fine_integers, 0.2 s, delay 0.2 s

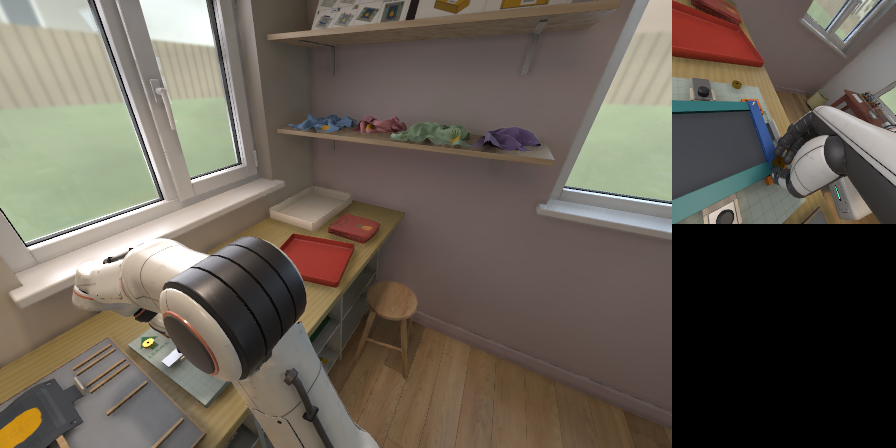R 513 35 865, -1 1 -100, -50 -87 0, 15, tips 22 48 176, 34 86 178, 9 83 177, -14 57 86, -30 57 77. Base. Camera 8 96 1452, 64 -59 -49, -68 -73 0
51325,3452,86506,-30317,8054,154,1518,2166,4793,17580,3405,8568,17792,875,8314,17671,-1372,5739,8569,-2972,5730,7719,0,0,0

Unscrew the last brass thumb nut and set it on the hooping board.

51219,3458,86594,-30958,-5655,100,18,2385,6870,16885,3204,7467,17388,875,7414,17271,-1467,5885,8042,-3008,5878,7313,-2,7,1
